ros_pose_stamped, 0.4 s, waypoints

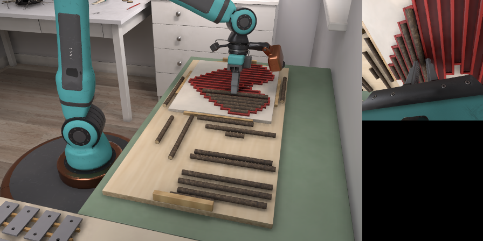R 607 -83 55, -7 -19 -98, 34 92 -20, 18. Camera 372 -1155 603, 4 85 -52, 100 -6 -2
pose: {position: {x: 0.6075, y: -0.0832, z: 0.0552}, orientation: {x: -0.173, y: -0.980, z: 0.099, w: 0.019}}
gripper: {position: 0.0184}

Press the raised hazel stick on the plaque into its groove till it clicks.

pose: {position: {x: 0.6081, y: -0.0816, z: 0.0610}, orientation: {x: -0.173, y: -0.980, z: 0.099, w: 0.019}}
gripper: {position: 0.0004}
